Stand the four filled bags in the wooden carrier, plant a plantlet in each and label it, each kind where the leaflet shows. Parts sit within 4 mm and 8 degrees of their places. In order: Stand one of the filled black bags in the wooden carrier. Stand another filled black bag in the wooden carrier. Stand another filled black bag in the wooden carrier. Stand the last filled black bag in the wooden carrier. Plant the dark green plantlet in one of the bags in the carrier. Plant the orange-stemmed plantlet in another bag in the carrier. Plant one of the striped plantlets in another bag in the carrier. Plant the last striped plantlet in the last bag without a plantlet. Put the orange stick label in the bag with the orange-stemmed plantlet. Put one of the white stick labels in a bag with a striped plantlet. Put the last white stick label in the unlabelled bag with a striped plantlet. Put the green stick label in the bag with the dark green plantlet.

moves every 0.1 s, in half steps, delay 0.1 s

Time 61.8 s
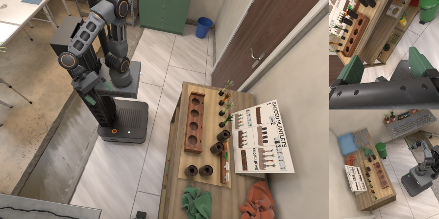C561 R445659347563564457425537445094e454603439

hold
B500500498
B500500493
B500500485
B500500476
B500500469
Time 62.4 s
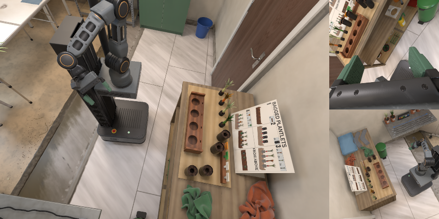C561 R442659347561565454423537448094e455603438

B500500462
B500500456
B500500449
B500500443
R497500499 B500500438
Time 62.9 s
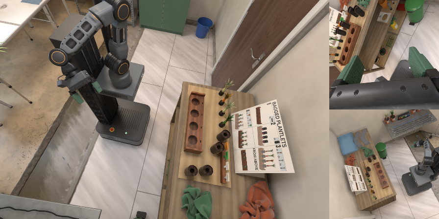C561 R428659346552565444415537462094e457603434

B500500434
B500500429
B500500425
B500500421
B500500419
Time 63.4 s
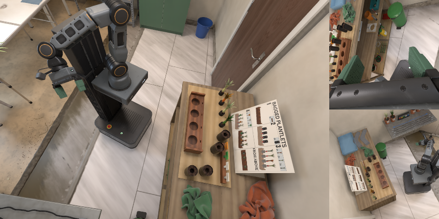C561 R406659350536565432408537487094e458603427

B500500417
B500500416
B500500415
B500500415
B500500416
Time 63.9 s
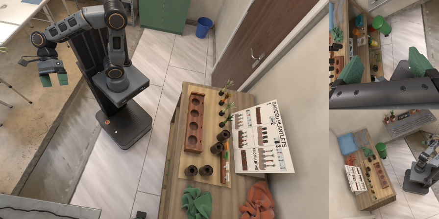C561 R386659361515565425408537513094e457603420

B500500417
B500500419
B500500423
B500500427
B500500431
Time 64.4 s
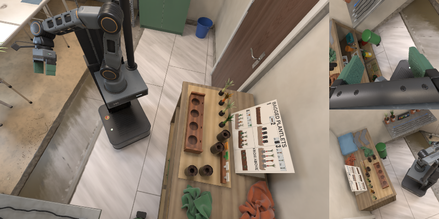C561 R367659379490565424417537542094e453603412

B500500435
B500500441
B500500447
B500500453
R502500499 B500500459
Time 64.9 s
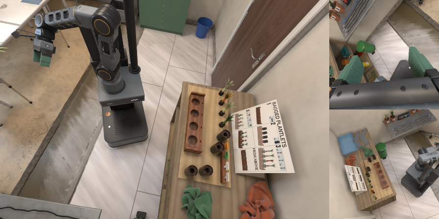C561 R359659393475564428427537558094e450603408

B500500466
B500500474
B500500481
B500500489
R499500498
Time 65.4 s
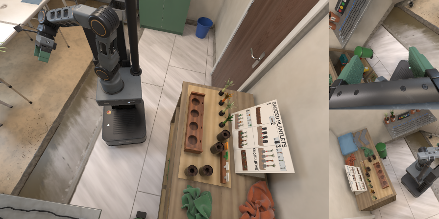C561 R356659401468564431434537565094e448603406

B504500507
B511500519
B518501533
R502500496 B524501544
B529502553
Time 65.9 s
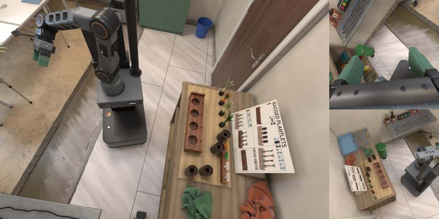C561 R359659387474564428428537559094e451603401

B534502561
B539502568
B542503573
B543503577
B544503577
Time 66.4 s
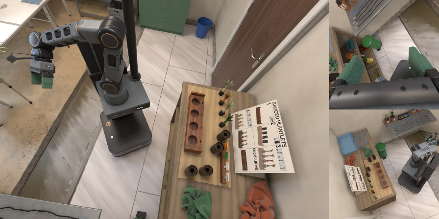C561 R378659349493565424415537539094e463603386

B543503575
B542503573
R500500500 B539503567
B534502559
B529502550
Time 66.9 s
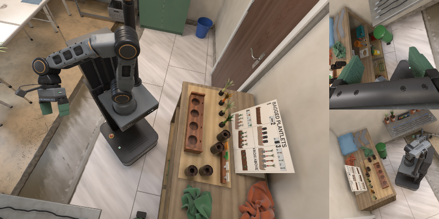C561 R406659317513565425408537515094e478603375

B524501540
B517501529
B510501517
R496498505
hold
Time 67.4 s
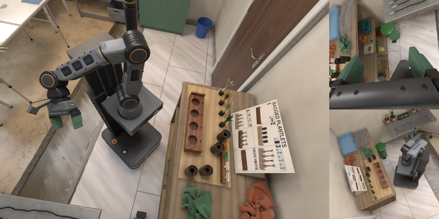C561 R418659307520565426407537506094e484603372

R498500501
hold
hold
hold
R514502496498496501486 B500500500
R530506488497492502500
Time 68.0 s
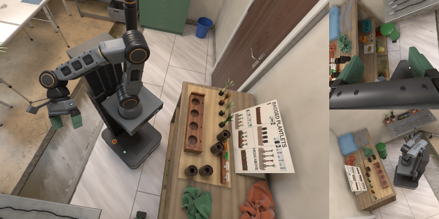C561 R418659307521564426407537505094e484603372

R552512481497486502500
R569522474494480502500
R585528469494474502500
R594534468494470502500
R598536467493466500500
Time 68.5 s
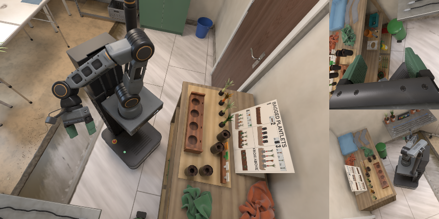C561 R438665300534561429407534485080e487604378

R598536467493464500500
R596536468493464500500
R597536470494464499500
R597538470494464499500
R597538473496464501500
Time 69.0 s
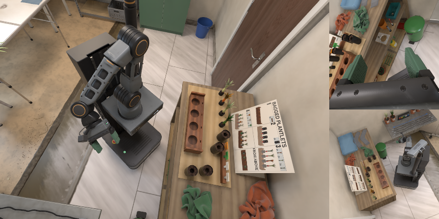C561 R464675291556558441418532454080e479603379

R599538476496462501500
R600538478496462501500
R598538479497464502500
R598538482495466503500
R599538483493466504500
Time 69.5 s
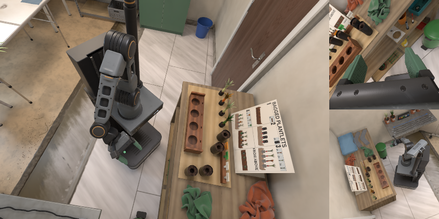C561 R488684285571557459435529430080e471602370

R597538484493468504500
R598538486492468505500
R599538488490470507500
R599538488490472507500
R598538489490472507500
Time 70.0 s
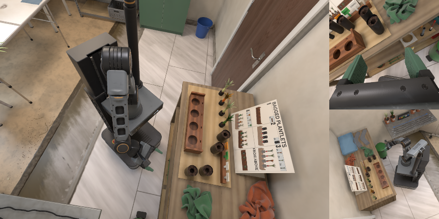C561 R515695281577559476457520412080e470603352

R598538489489474505500
R599538488489476505500
R598538486486476504500
R597538487486478504500
R589534487488482503500
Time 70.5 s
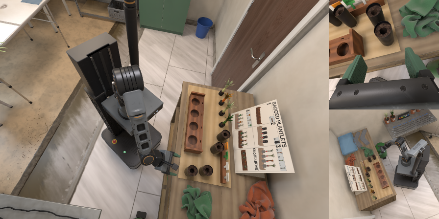C561 R544706278578562489481507402080e484610333

R578528488488484500500
R557520489490488499500
R538514492494494499500
R518506495497498499500
R508502497
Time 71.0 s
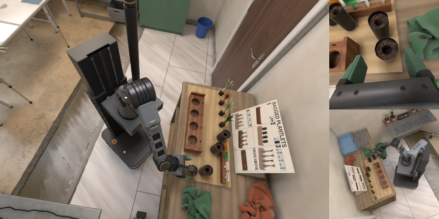C561 R558711275578562492490501401080e492615327

R502500499
hold
R502502499
R514514496
R526530493
R535540492
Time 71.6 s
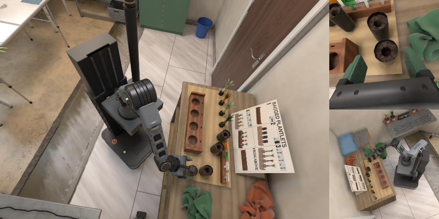C561 R560714275578561492490500401080e495618325

R538540492500500500467
R534534494
R526528495
R513514498
hold
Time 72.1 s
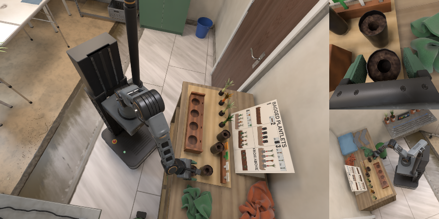C561 R569723273578562492490500401066e501625320

R500500500
hold
hold
R499480503500498500500
R501458509500496500500
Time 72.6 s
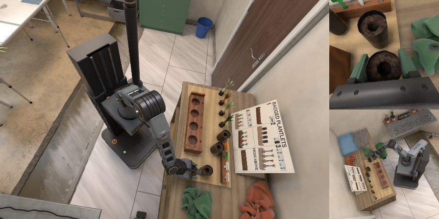C561 R569722273578562492490500400057e500624321

R502436529500490500500
R507428551500484500500
R510424570500478500500
R512428581500474500500
R512438592500470500500
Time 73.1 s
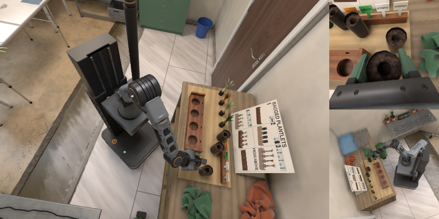C561 R571703287579562504506500400057e495613334

R513456601500466500500
R514482606502464499500
R512508607502464499500
R510528596500468500500
R509540580500474500500
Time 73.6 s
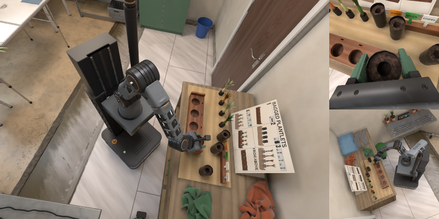C561 R574700314574562528535500406057e494609342

R507540551500482500500
R502532525500490500500
R499518510
hold
hold
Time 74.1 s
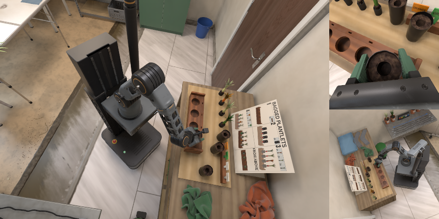C561 R575707322571562534543500410057e499612341

hold
R500516500
R502534499
R502544499
R500542500
R498538501
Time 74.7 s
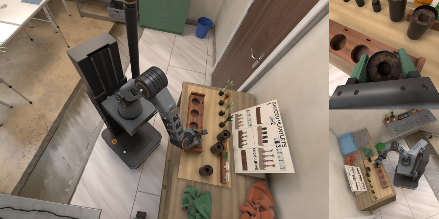C561 R575715322571562534543500410057e503615337

R500532500500500500517
R500518500
hold
hold
hold
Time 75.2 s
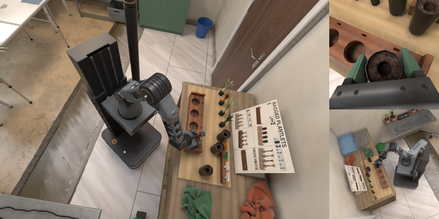C561 R575720322571561534543500410071e506618335

hold
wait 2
R493482497
R486462493
R482444488500504500500
R482438483502510499506
